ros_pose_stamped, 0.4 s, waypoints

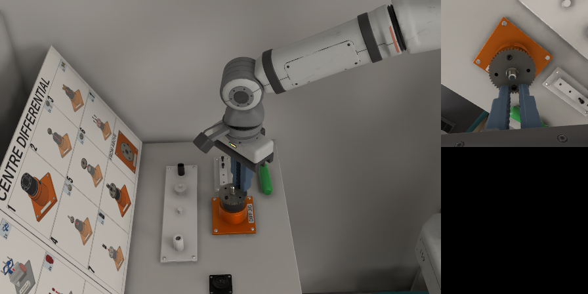R 565 -52 78, 0 0 -100, 69 -72 0, 10. Base. Camera 595 675 794, 1 -76 -65, -100 0 -2
pose: {position: {x: 0.5646, y: -0.0522, z: 0.0777}, orientation: {x: -0.927, y: -0.374, z: -0.001, w: 0.002}}
gripper: {position: 0.0102}
base: {forward: 0.0000, left: 0.0000, turn_left: 0.000}

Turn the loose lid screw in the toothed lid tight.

pose: {position: {x: 0.5702, y: -0.0537, z: 0.0784}, orientation: {x: -0.665, y: -0.747, z: -0.001, w: 0.000}}
base: {forward: -0.0003, left: 0.0000, turn_left: 0.000}
